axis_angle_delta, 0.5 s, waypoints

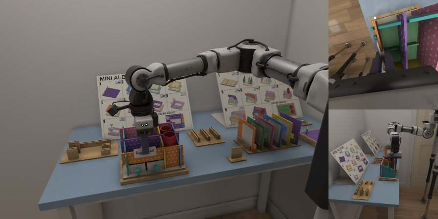R 497 425 102, 0 0 -100, 99 15 0, 10. Base. Camera -84 383 443, 94 -4 -34, -6 -100 -5

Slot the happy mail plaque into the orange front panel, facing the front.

position: 0.1 0.0 -0.8; rotation: 0.37 -0.83 0.42 0.2; gripper: 0.0
base: 0.0 0.0 0.0
